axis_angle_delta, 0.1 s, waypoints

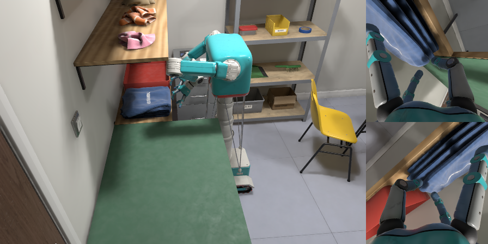R 378 -71 102, 73 18 -66, 65 15 75, 28, tips 0 -21 123, 96 0 109, 0 21 123, -96 0 109. L 368 130 103, 72 18 -67, -65 -16 -74, 28, tips 0 21 123, 96 0 109, 0 -21 123, -94 0 111. Base. Camera 336 1699 1112, -1 -80 -61, -100 4 -4

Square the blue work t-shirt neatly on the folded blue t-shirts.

right position: 0.3 0.1 2.9; rotation: -0.28 0.93 -0.24 3.2; gripper: 2.8; thumb: 0.0 -0.1 0.1; index: 0.0 0.0 0.0; middle: 0.0 0.0 0.0; ring: 0.0 0.0 0.0
left position: 0.6 0.1 2.7; rotation: -0.29 0.96 -0.06 3.7; gripper: 2.9; thumb: 0.0 0.0 -0.1; index: 0.0 0.0 0.0; middle: 0.0 0.0 0.0; ring: -0.3 0.0 -0.2
base: 0.0 0.0 0.0
